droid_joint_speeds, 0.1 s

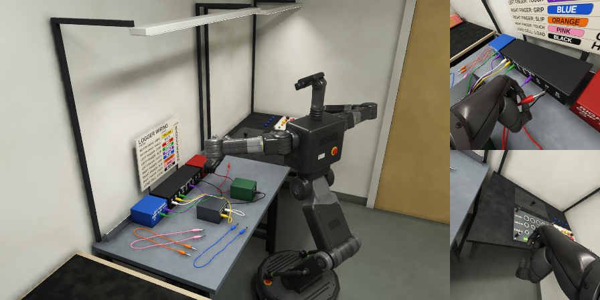R joints 73 90 -81 122 65 -50 36, 400 -387 1000, 0 0 -100, 100 8 0, 16, tips 17 25 106, 17 69 107, 6 44 74, -10 40 66, -22 39 60. L joints 84 56 -105 109 51 -95 160, 457 353 928, 32 -5 -95, 8 -99 8, 0, tips 18 -36 105, 18 -58 107, 7 -45 63, -10 -43 56, -22 -42 51. Torso joints 357. Base. Camera -1087 1389 1947, 72 -54 -43, -60 -80 -1

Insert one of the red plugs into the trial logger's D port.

[0.04, 0.01, 0.04, 0.01, 0.06, -0.05, -0.03, 0.83, 0.000, 0.000, 0.000, 0.000, 0.000, 0.000, 0.000, 0.000, 0.000, 0.000, 0.000, 0.000, 0.000, 0.000, 0.000, 0.11, 0.53, -0.13, -0.06, 0.10, 0.10, 0.15, 1.00, 0.000, 0.000, 0.000, 0.000, 0.000, 0.000, 0.000, 0.000, 0.000, 0.000, 0.000, 0.000, 0.000, 0.000, 0.000, -0.021, 0.000, 0.000, 0.00]
